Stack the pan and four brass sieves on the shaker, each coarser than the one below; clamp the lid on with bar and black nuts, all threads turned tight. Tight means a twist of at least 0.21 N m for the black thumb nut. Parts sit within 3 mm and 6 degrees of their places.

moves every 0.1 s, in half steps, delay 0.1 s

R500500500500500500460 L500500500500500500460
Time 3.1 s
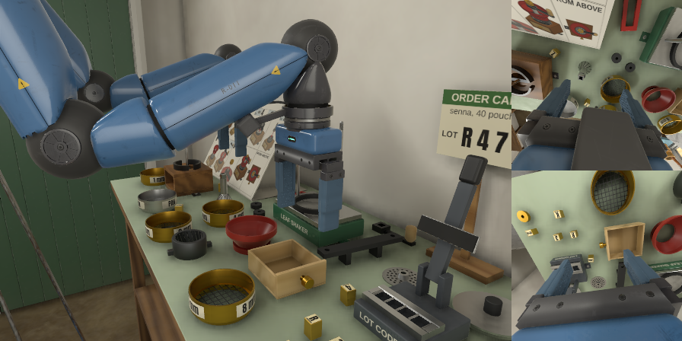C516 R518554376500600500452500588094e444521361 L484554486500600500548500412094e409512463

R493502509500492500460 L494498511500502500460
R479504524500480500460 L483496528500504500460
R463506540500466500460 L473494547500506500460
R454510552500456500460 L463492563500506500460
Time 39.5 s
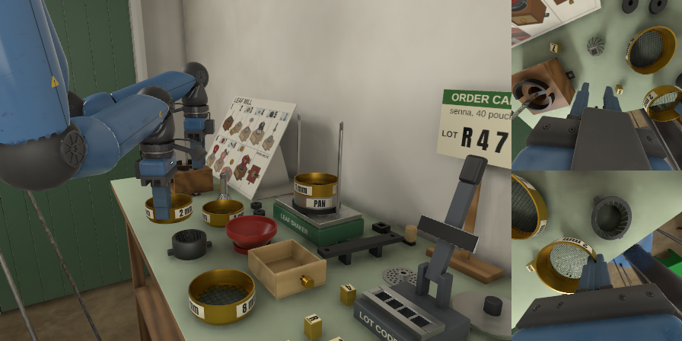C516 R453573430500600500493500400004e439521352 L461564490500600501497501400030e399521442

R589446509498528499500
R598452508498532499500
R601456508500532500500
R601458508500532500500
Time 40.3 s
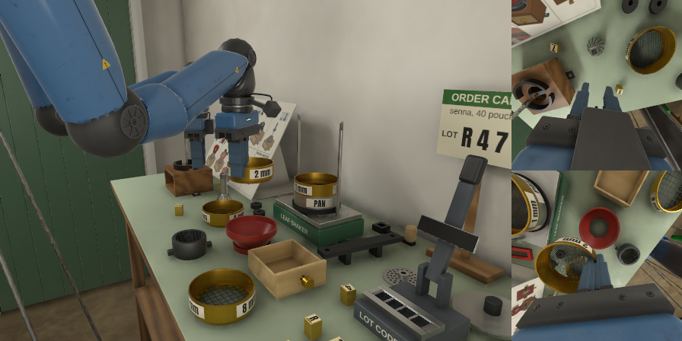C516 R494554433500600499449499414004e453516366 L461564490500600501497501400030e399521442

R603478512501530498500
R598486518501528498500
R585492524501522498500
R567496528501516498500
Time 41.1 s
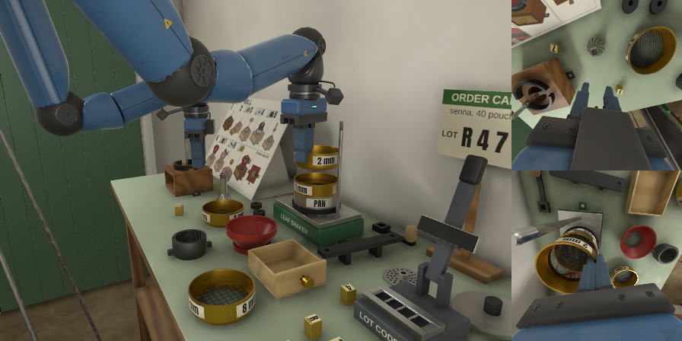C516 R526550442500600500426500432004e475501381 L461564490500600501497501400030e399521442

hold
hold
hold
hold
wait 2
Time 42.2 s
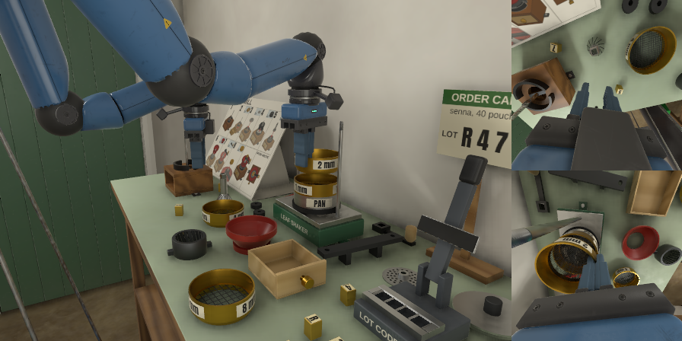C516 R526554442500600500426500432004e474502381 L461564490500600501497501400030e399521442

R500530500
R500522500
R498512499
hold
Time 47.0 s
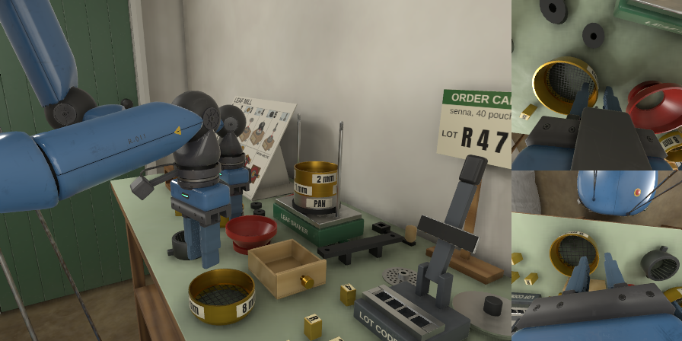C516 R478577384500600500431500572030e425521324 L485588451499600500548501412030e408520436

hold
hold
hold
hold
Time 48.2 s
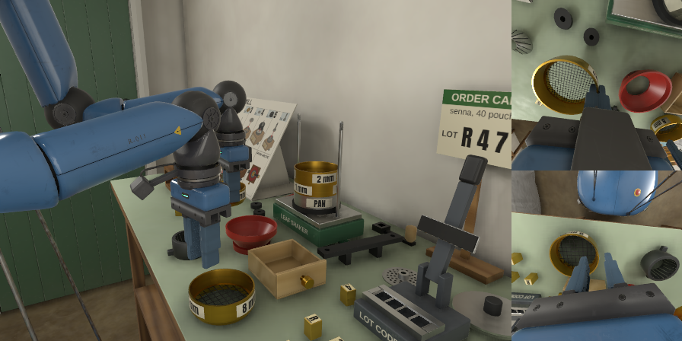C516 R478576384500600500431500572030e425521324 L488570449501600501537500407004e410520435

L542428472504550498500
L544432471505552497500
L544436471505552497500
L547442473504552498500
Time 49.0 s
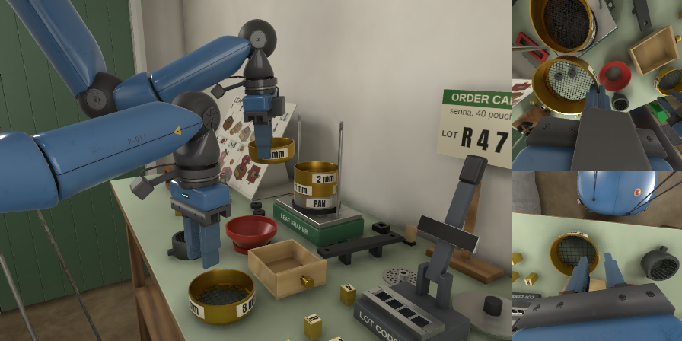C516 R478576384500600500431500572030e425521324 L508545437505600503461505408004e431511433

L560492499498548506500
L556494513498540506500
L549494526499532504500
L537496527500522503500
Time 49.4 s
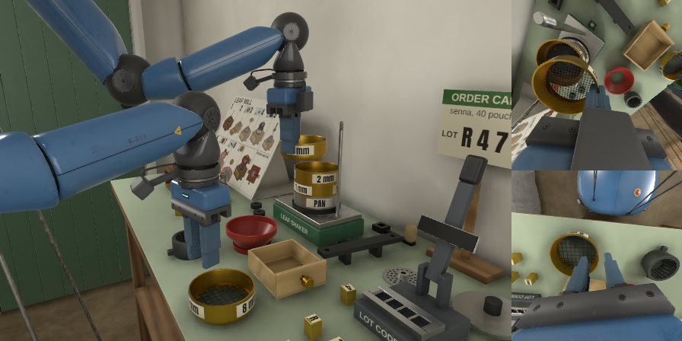C516 R478577384500600500431500572030e425521324 L521543438501600500433501426004e444502435

L527498521502514501500
L513498513
L502498504501502498500
hold
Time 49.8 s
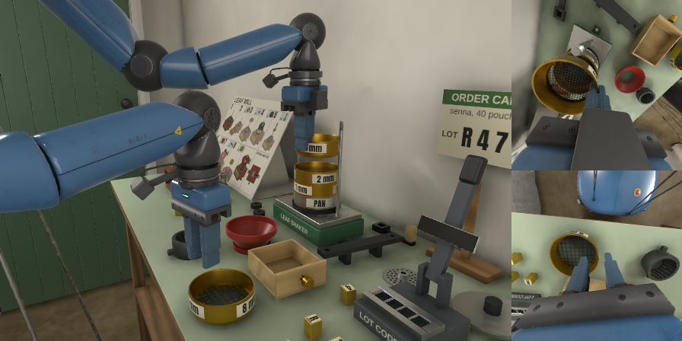C516 R478577384500600500431500572030e425521324 L526543442500600500426500432004e448499436

L498498499
L500498500
hold
hold
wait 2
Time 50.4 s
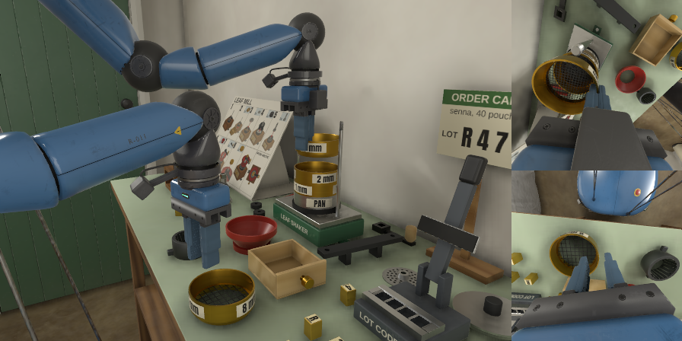C516 R478577384500600500431500572030e425521324 L526543442500600501426501433004e447499436

L498512499
L497528500
L497536500
L499536502
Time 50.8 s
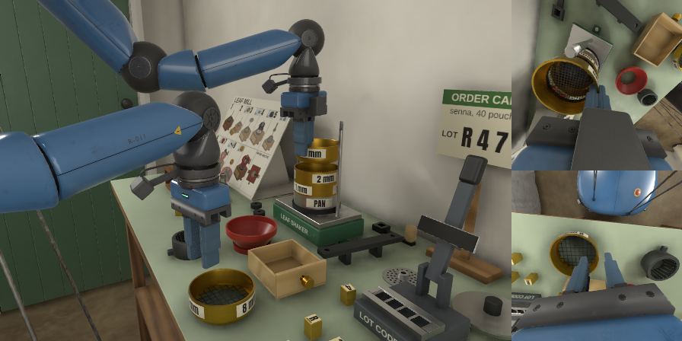C516 R478577384500600500431500572030e425521324 L526547442500600501426500433004e447500436

L500530500
L500522500
L500512500
hold
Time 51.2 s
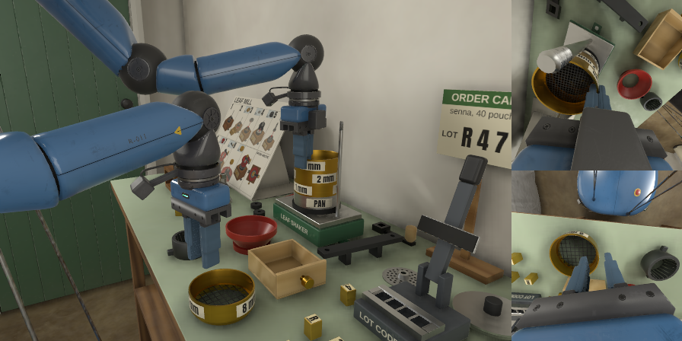C516 R478576384500600500431500572030e425521324 L526553442500600501426501433004e446500436

hold
hold
L502500501
hold
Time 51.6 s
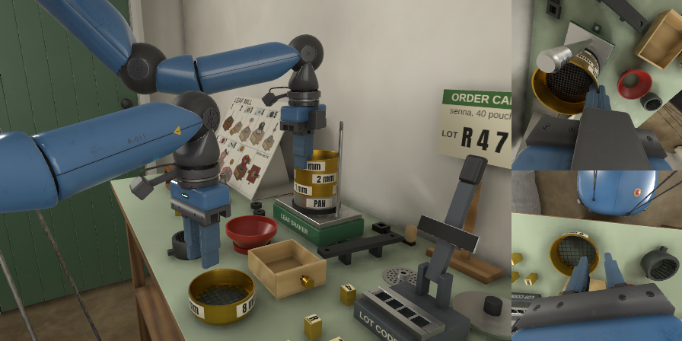C516 R478577384500600500431500572030e425521324 L526553442500600501426500433004e446500436

hold
L500500500
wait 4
L500498500500500500522
L500500500
hold
hold
hold
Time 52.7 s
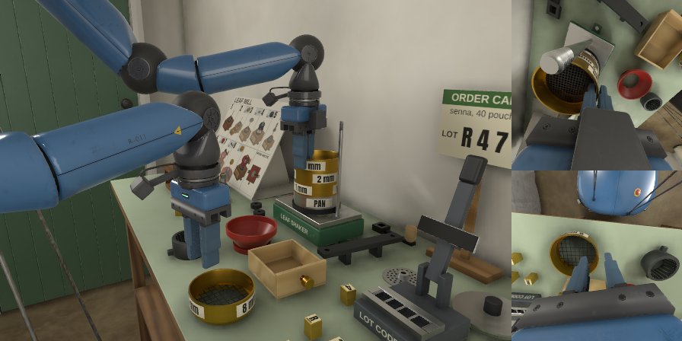C516 R478576384500600500431500572030e425521324 L526553442500600501426500432023e446500436

hold
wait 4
L499498502
L497500500
L497500500
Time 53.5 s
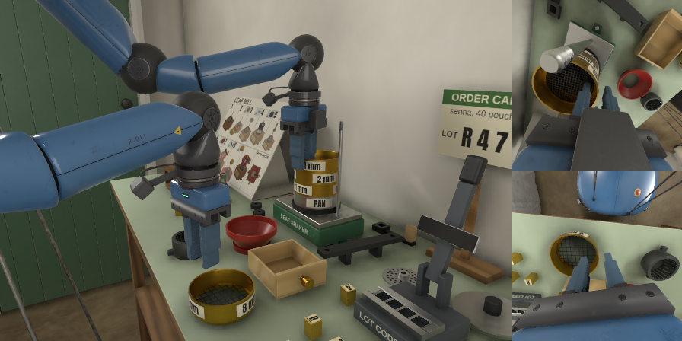C516 R478577384500600500431500572030e425521324 L526553442500600501426500432026e446500436

hold
hold
R500502500 L500498500
R498514499 L500486500
R497526498 L498470499498500499518
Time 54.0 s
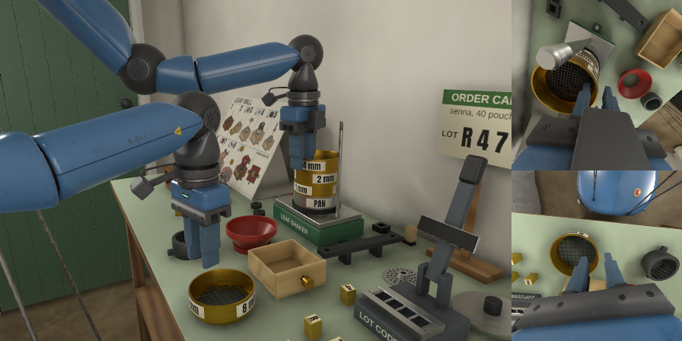C516 R478577384500600500431500572030e425521324 L525553442500600501426500432026e446500436

R497536498 L494454501500496497500
R497540500 L487446507501490493500
R497534500 L472448516502480484500
R500524500501500498470 L456458527504472475500
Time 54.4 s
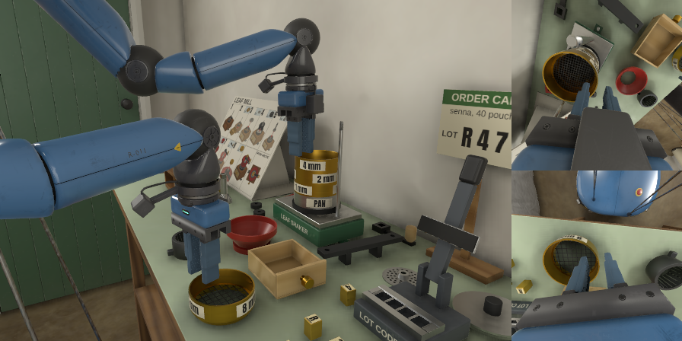C516 R477585384500600500431500572030e425521324 L524543443505600501430504429042e441504437

R500512500 L447466532502466471500
L443468534501462470500
L444468535499460472500
L444470535498460473500
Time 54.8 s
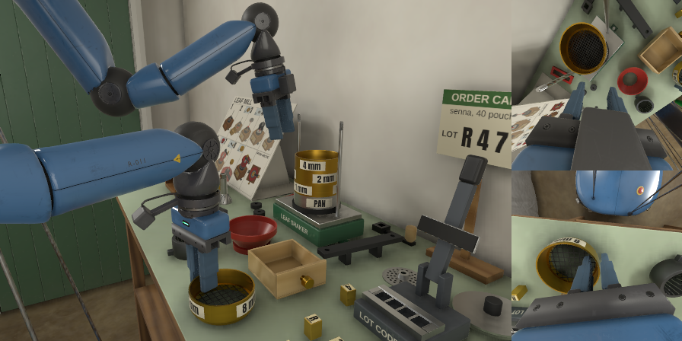C516 R478588384500600500431500572012e425521323 L514536449523597506450517415044e428512437

L444472535497458472500
L442470535495458471500
L439468536494458469500
L437468537491458470500
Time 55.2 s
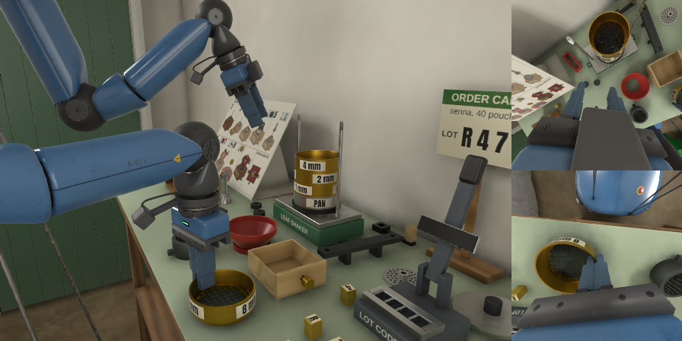C516 R478587384500600500431500572004e425521323 L501529457541590513483522404044e411519437

L437470537488458470500
L440470537487460472500
L447472532487464474500
L453476527490470477500
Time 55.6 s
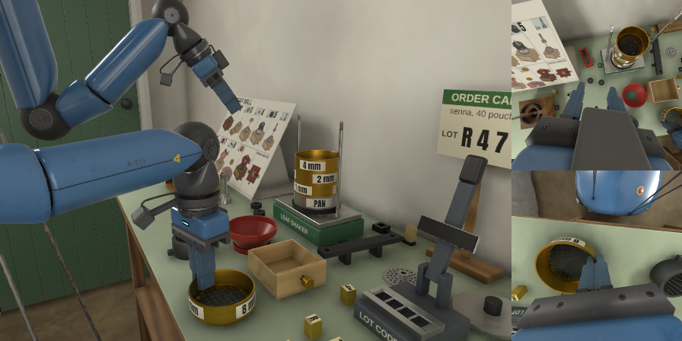C516 R477587384500600500431500572004e425521323 L486521466556580522522511403044e391523433

L463482522492476481500
L472486516493482487500
L485492509495490493500
hold
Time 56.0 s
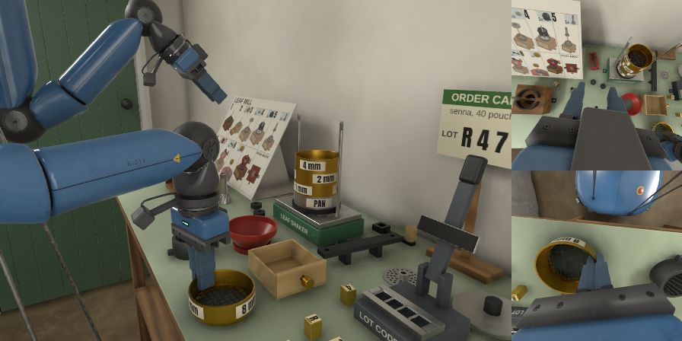C516 R477587384500600500431500572004e425521323 L478517470562573527538501408044e383523431

hold
hold
hold
hold
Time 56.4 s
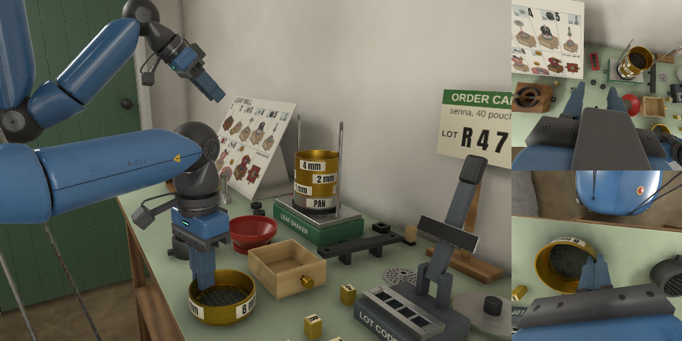C516 R478587384500600500431500572004e425521323 L478517470562573527539501408044e383523431

hold
hold
R499498502
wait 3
R500482500
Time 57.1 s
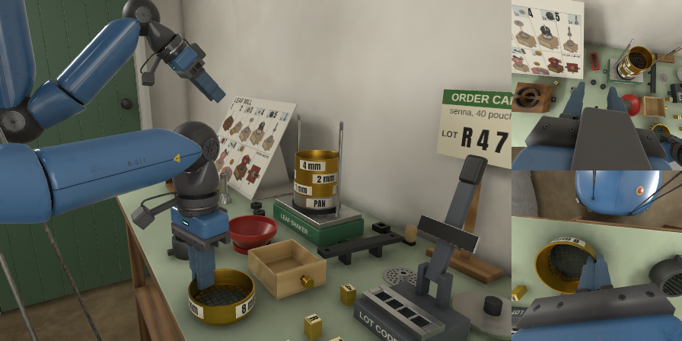C516 R477587384500600501431500572004e425521323 L478517470562573527539501408044e383523431

R500464500
R500446503
R503432510500498500500
R515426532500490497500
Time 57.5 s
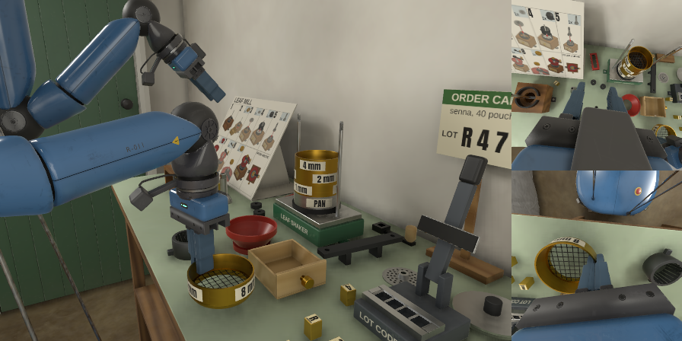C516 R478576385501600501431500572004e425521324 L478517470562573527539501408044e383523431

R528428555501482496500
R537434573502478494500
R541440581502476494500
R543444585503476492500
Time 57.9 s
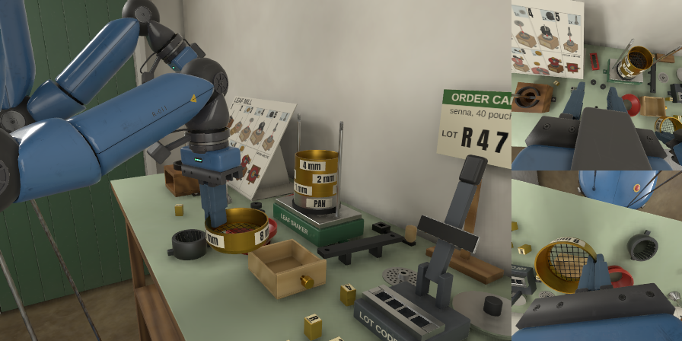C516 R485562399504600502420502560004e436523336 L478517470562573527539501408044e383523431

R542444586503474492500
R543446585502474491500
R544446586503474490500
R544448586503474490500
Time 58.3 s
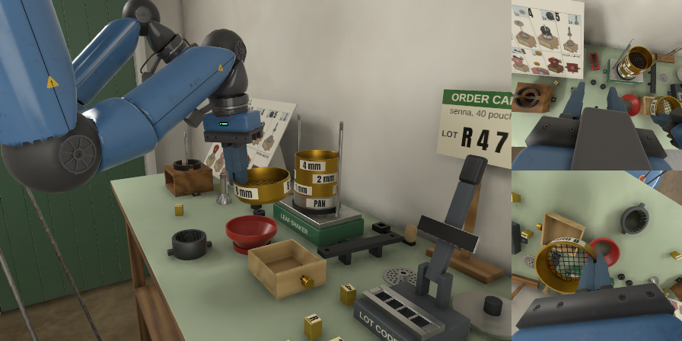C516 R494550418510599506410506544004e447521353 L478517470562573527539501408044e383523431

R547450586502474491500
R550454585499474494500
R552458582497474498500
R557466576493474505500
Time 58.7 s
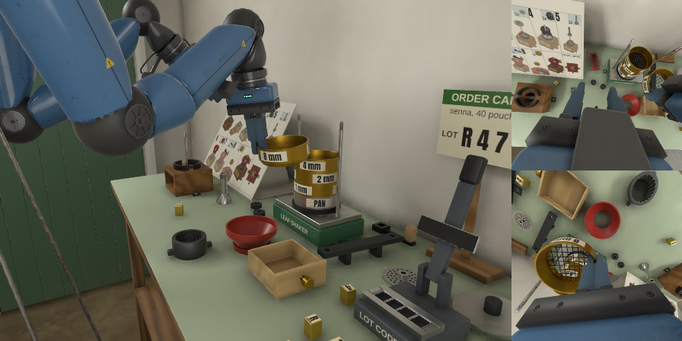C516 R504541435512599507404510527004e455516366 L478517470562573527539501408044e383523431

R562476567491474511500
R562484551493480512500
R557488535494484511500
R547492522495488506500
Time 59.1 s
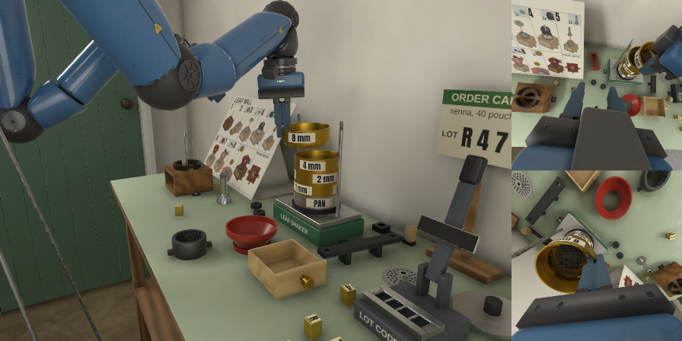C516 R518537449502600502400502508004e472500385 L478517471562574527539501408044e383523431

R531494512498494503500 L498498499
R516496505499498502500
hold
hold
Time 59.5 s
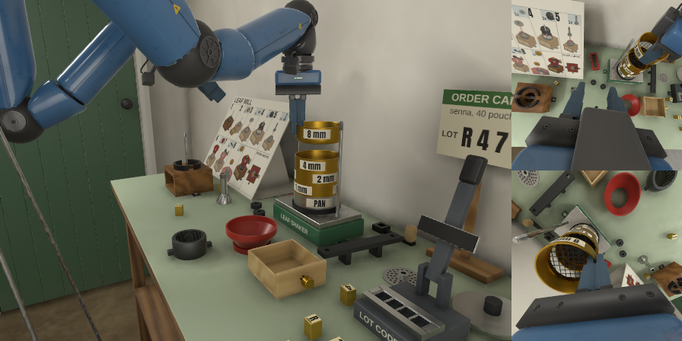C516 R523536451500600500400500505004e476495388 L478517470562574527539501408044e383523431

hold
hold
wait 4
R497512500
R497526500
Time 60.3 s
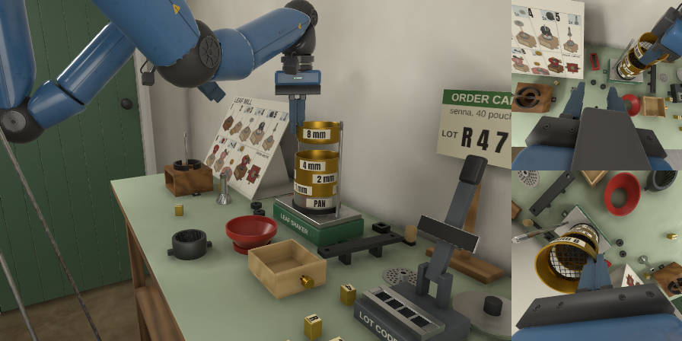C516 R523536451500600501400500505004e476495388 L478517470562573527539501408044e383523431

R498536499
R498536499
R498530499
R500520500
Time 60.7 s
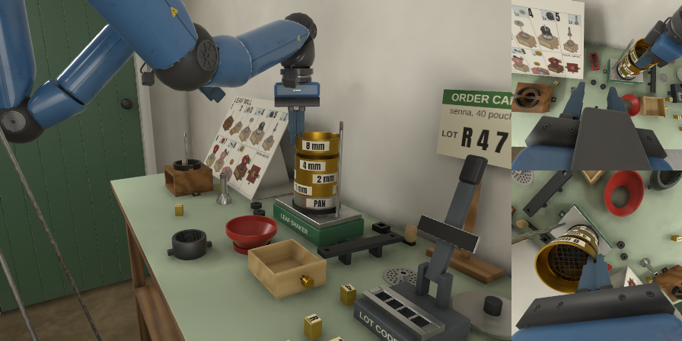C516 R522544451500600500400500505004e475497387 L478517470562574527539501408044e383523431

R500510500
hold
hold
R500500500500500500522
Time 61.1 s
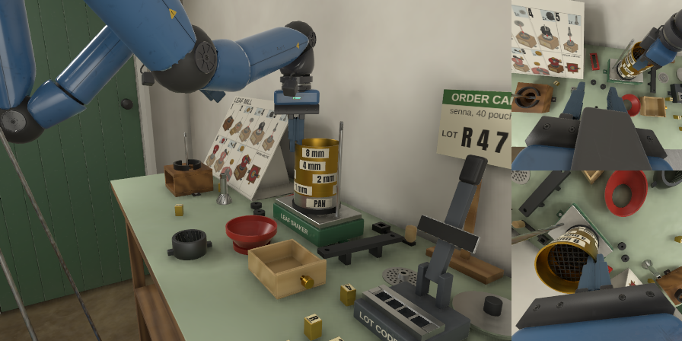C516 R522546451500600501400500505004e475497387 L478517470562573527539501408044e383523431

hold
hold
hold
hold
hold
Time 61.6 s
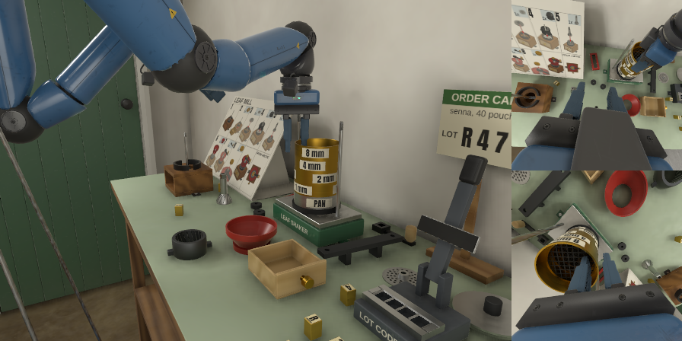C516 R522546451500600501400500505026e475497387 L478517470562574527539501408044e383523431

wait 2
R500484500
R500468500500500500519
R504452498500498500500
R513442493501496498500
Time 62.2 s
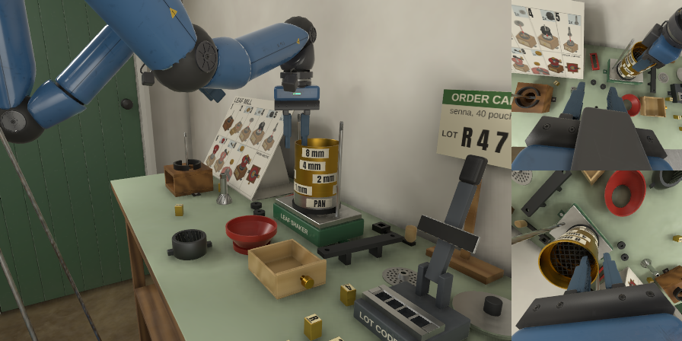C516 R522542451500600501400500505026e475496388 L478517470562573527539501408044e383523431

R536438480502490494500
R558440469503484492500
R573442463505480491500
R577448457503478490500
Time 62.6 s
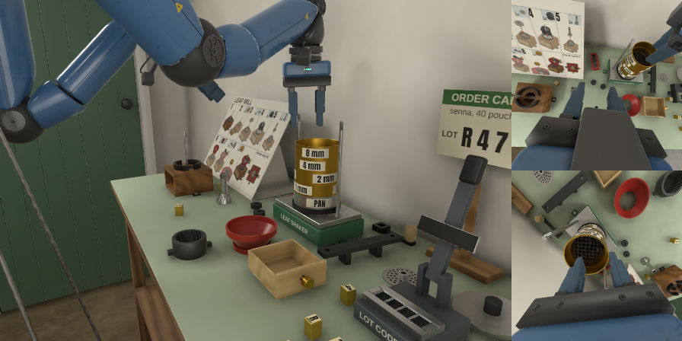C516 R532528446504600503400504496045e481494386 L478517470562573527539501408044e383523431

R580454451503478490500
R576462445503478490500
R570476438502478491500
R564490431499480494500
